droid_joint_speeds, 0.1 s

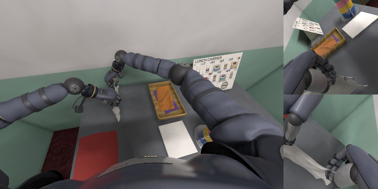R joints 77 2 -85 58 95 -62 -42, 574 110 168, 5 -10 -99, -3 99 -10, 0, tips 15 42 122, 21 55 125, 5 56 124, -12 52 122, -28 54 109. L joints 67 57 -81 118 96 -48 -36, 416 105 181, 4 -10 -99, -4 99 -10, 0, tips 15 -43 122, 21 -56 125, 4 -57 124, -13 -53 122, -28 -55 109. Torso joints 745. Base. Head -9 54. Camera 122 -10 666, 58 -9 -81, -15 -99 0

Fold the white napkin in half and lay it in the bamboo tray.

[-0.08, 0.09, -0.04, 0.06, -0.08, 0.05, -0.03, 1.00, 0.000, 0.000, 0.000, 0.000, 0.000, 0.000, 0.000, 0.000, 0.000, 0.000, 0.000, 0.000, 0.000, 0.000, 0.000, -0.10, -0.13, -0.06, -0.07, -0.17, 0.10, 0.06, 1.00, 0.000, 0.000, 0.000, 0.000, 0.000, 0.000, 0.000, 0.000, 0.000, 0.000, 0.000, 0.000, 0.000, 0.000, 0.000, 0.000, 0.000, 0.000, 0.00, 0.00, 0.00]
